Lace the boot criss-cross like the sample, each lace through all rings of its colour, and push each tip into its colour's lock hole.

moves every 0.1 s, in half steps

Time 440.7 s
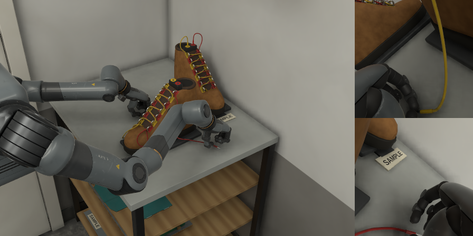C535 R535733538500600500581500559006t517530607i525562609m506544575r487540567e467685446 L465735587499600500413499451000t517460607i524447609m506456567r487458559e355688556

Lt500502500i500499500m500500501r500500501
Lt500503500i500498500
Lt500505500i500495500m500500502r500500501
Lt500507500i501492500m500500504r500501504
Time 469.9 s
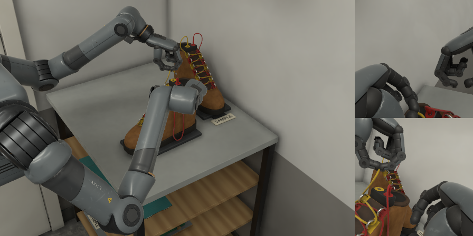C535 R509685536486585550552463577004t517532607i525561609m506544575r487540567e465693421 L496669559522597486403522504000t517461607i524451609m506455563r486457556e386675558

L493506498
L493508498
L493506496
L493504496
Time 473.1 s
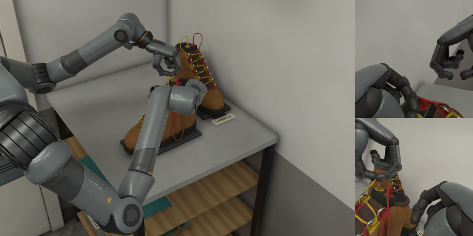C535 R508684535486585550552463577004t517532607i525561609m506544575r487540567e465693421 L495675559522597486403522504000t516462607i524451609m506456570r487459563e384678557

L505510503m500500501
L505512503
L505514503
L505514503t502494498
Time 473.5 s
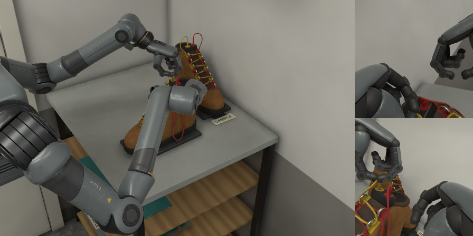C535 R508684535486585550552463577004t517532607i525561609m506544575r487540567e465693421 L496675560522597486403523504000t516462607i524451608m506456571r487459563e384678557

L505514503i500506497m500500499
L505514503t502493497
L505516503i499507496
L503514503t502492497m500500499r500500499
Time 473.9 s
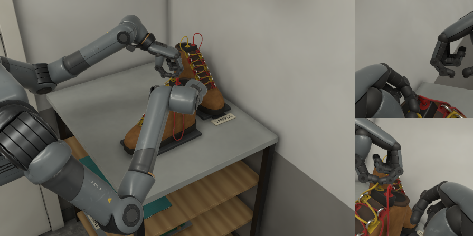C535 R509684535486585550552463577004t517532607i525561609m506544575r487540567e465693421 L497677560522597486403522504000t516462607i524451608m506456570r487459563e385678557

L503510503i499508495
L500504502t502491496
L500502502t503490495i500509494m500500499
L500500502r500499499
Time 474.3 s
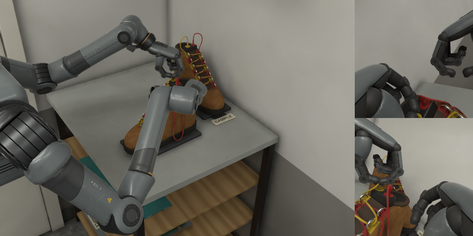C535 R509684535486585550552463577004t517532607i525561609m506544575r487540567e465693421 L497677560522597486403522504000t516462607i524451608m506456569r487459562e385678557

Lt503489495i499510494m500500499
Lt503488494i499511493
Lm500500499r500500499
Lt503487494i499512492
Lt503487493i499512491m500500499r500500499
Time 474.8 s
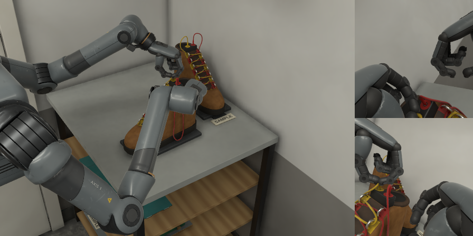C535 R509684535486585550552463577004t517532607i525561609m506544575r487540567e465693421 L497677560522597486403522504000t516462608i524451609m506456568r487459560e385677557

Lt503486493
Lt504486492i499513490m500500499r500500499
L500500500t504485492
L500498500i499514489m500500499
L500496500t504484491
L500496500t504485492i499514490m500499498r500499498
